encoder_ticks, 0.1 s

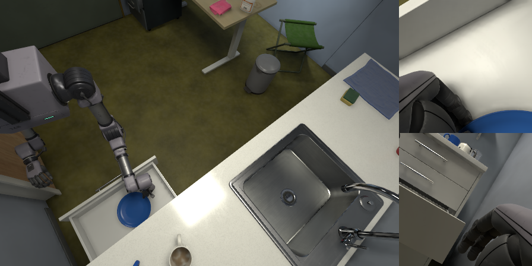R joints -55 -2 91 -19 41 17, 145 -212 559, 60 19 -77, 78 7 62, 38, tips 15 20 124, 23 73 126, 5 73 126, -13 73 122, -34 74 110. L joints 5 1 79 8 -82 114, 442 246 502, 29 -63 -72, 31 -65 69, 0, tips 15 -41 122, 21 -54 125, 5 -53 125, -11 -51 122, -29 -51 109. Torso joints 301. Base. Camera 664 393 1791, -34 24 -91, 42 90 9
1426,2025,3080,1831,2514,2237,38,15,20,124,23,73,126,5,73,126,-13,73,122,-34,74,110,2106,2063,2947,2137,1120,3343,0,15,-41,122,21,-54,125,5,-53,125,-11,-51,122,-29,-51,109,301,0,0,2048

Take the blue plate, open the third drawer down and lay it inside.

1425,2025,3080,1830,2514,2238,38,15,21,124,23,73,126,5,73,125,-13,74,122,-33,74,110,2110,2053,2941,2109,1118,3347,0,20,-72,105,19,-34,115,5,-45,121,-11,-46,120,-29,-50,109,301,0,0,2048
